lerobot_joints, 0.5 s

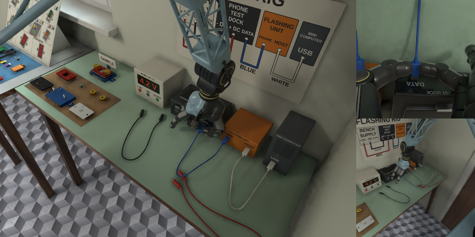R joints 24 54 18 99 -17 28 -104, 745 -88 33, 6 11 -99, -28 96 9, 10, tips 0 -17 158, 30 95 177, 0 16 160, -30 95 176. Torso joints 580. Camera 248 -457 676, 52 50 -69, 71 -70 3
{"j1.pos": 23.7, "j2.pos": 54.1, "j3.pos": 18.5, "j4.pos": 99.1, "j5.pos": -17.0, "j6.pos": 27.5, "j7.pos": -104.0, "grip.pos": 6, "thumb_x.pos": 0.0, "thumb_y.pos": -17.3, "thumb_z.pos": 158.1, "index_x.pos": 30.3, "index_y.pos": 94.9, "index_z.pos": 176.5, "middle_x.pos": 0.0, "middle_y.pos": 15.6, "middle_z.pos": 159.5, "ring_x.pos": -30.3, "ring_y.pos": 95.1, "ring_z.pos": 176.2, "t1.pos": 580.1}

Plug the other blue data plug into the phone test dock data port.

{"j1.pos": 22.3, "j2.pos": 52.2, "j3.pos": 16.2, "j4.pos": 103.4, "j5.pos": -16.9, "j6.pos": 22.5, "j7.pos": -100.5, "grip.pos": 7, "thumb_x.pos": 0.0, "thumb_y.pos": -18.0, "thumb_z.pos": 157.9, "index_x.pos": 30.3, "index_y.pos": 94.8, "index_z.pos": 176.6, "middle_x.pos": 0.0, "middle_y.pos": 15.4, "middle_z.pos": 159.2, "ring_x.pos": -30.3, "ring_y.pos": 95.2, "ring_z.pos": 176.2, "t1.pos": 580.0}
